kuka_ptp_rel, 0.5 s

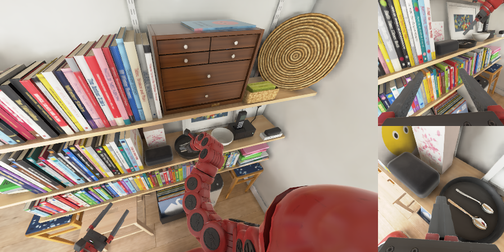R joints 25 6 -30 29 -26 -36 116, 652 -118 101, 53 40 -75, 57 -82 -3, 0. L joints 44 -6 25 25 -47 23 -96, 428 238 57, 81 -57 -15, -57 -82 2, 80. Torso joints 786. Camera 162 -22 761, 69 -20 -69, -27 -96 0

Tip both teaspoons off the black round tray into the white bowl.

R: PTP_REL {A1 -5.16, A2 0.44, A3 4.39, A4 -0.52, A5 -0.55, A6 0.17, A7 -6.64}
R: GRIP(25.0)
